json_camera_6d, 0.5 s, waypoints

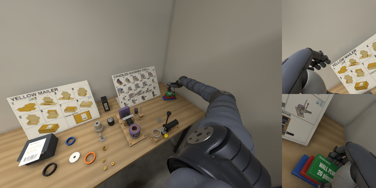R 284 -7 906, 0 79 61, -20 -60 77, 47, tips 15 14 124, 21 76 125, 4 76 125, -12 76 122, -27 73 109. L -474 2 202, -18 52 83, 44 80 -41, 73, tips 15 -3 125, 21 -91 126, 4 -90 126, -12 -91 122, -27 -89 109. Base. Head -40 38. Camera 1473, 0 -79 -62
{"right": {"position": [0.284, -0.007, 0.906], "rotation": [-0.980, 0.121, -0.155, -0.197, -0.601, 0.775], "gripper": 0.047, "thumb": [0.015, 0.014, 0.124], "index": [0.021, 0.076, 0.125], "middle": [0.004, 0.076, 0.125], "ring": [-0.012, 0.076, 0.122], "little": [-0.027, 0.073, 0.109]}, "left": {"position": [-0.474, 0.002, 0.202], "rotation": [0.881, -0.293, 0.372, 0.439, 0.799, -0.411], "gripper": 0.073, "thumb": [0.015, -0.003, 0.125], "index": [0.021, -0.091, 0.126], "middle": [0.004, -0.090, 0.126], "ring": [-0.012, -0.091, 0.122], "little": [-0.027, -0.089, 0.109]}, "base": [0.000, 0.000, 0.000], "head": [-0.698, 0.662]}

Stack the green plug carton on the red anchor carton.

{"right": {"position": [0.284, -0.003, 0.909], "rotation": [-0.980, 0.122, -0.155, -0.197, -0.601, 0.774], "gripper": 0.057, "thumb": [0.015, 0.008, 0.124], "index": [0.021, 0.081, 0.125], "middle": [0.004, 0.081, 0.126], "ring": [-0.012, 0.082, 0.122], "little": [-0.027, 0.079, 0.109]}, "left": {"position": [-0.474, 0.003, 0.201], "rotation": [0.881, -0.293, 0.371, 0.439, 0.799, -0.410], "gripper": 0.073, "thumb": [0.015, -0.004, 0.124], "index": [0.021, -0.090, 0.126], "middle": [0.004, -0.091, 0.126], "ring": [-0.012, -0.091, 0.122], "little": [-0.028, -0.092, 0.109]}, "base": [0.000, 0.000, -0.001], "head": [-0.697, 0.663]}
